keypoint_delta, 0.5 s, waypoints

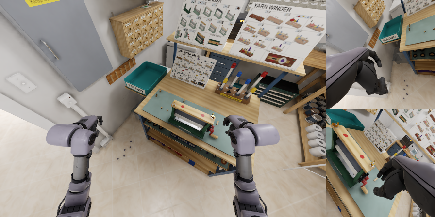R 355 560 258, 3 100 4, 14 -4 99, 30, tips 15 24 124, 22 69 125, 5 69 125, -11 40 66, -27 38 59. L -356 562 256, -3 100 4, 14 4 -99, 17, tips 16 -24 108, 23 -69 110, 5 -44 74, -11 -40 66, -27 -38 60. Base. Head 0 55. Camera 852, 0 82 57, 100 0 0

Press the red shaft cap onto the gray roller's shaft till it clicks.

done
